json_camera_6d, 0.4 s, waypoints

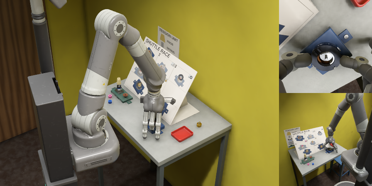R 69 145 2130, 1 80 60, -15 59 -79, 50, tips 0 -37 154, 30 95 177, 0 36 156, -30 94 177. Camera 2263, 0 -80 -60
{"arm": {"position": [0.069, 0.145, 2.130], "rotation": [0.989, 0.083, -0.125, -0.150, 0.591, -0.792], "gripper": 0.050, "thumb": [0.000, -0.037, 0.154], "index": [0.030, 0.095, 0.177], "middle": [0.000, 0.036, 0.156], "ring": [-0.030, 0.094, 0.177]}}

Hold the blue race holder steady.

{"arm": {"position": [0.069, 0.140, 2.124], "rotation": [0.989, 0.089, -0.121, -0.150, 0.585, -0.797], "gripper": 0.033, "thumb": [0.000, -0.033, 0.157], "index": [0.030, 0.101, 0.173], "middle": [0.000, 0.028, 0.158], "ring": [-0.030, 0.101, 0.173]}}
